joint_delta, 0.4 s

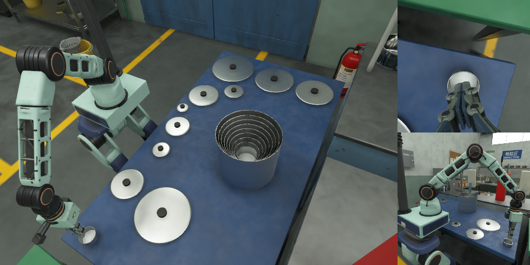R joints 57 44 -8 92 7 44 -5, 279 -486 77, 0 -1 -100, -89 -46 0, 0. Torso joints 330. Base. Camera 866 -507 971, -39 51 -77, 85 51 -9

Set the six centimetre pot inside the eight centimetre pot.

R499527504517505456499501
